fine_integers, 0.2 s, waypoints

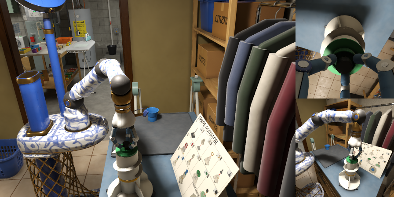R 380 -453 265, 1 0 -100, -18 -98 0, 35, tips 0 -25 146, 22 13 147, -21 13 146. Base. Camera 457 -1264 803, 2 92 -39, 100 -4 -4
38003,-45304,26492,-31264,2768,-164,3479,0,-2522,14634,2239,1316,14657,-2116,1331,14599,0,0,0

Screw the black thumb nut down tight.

38013,-45309,26468,-30902,-5695,-236,3656,0,-2555,14632,2339,1316,14657,-2299,1325,14686,-9,-5,-1
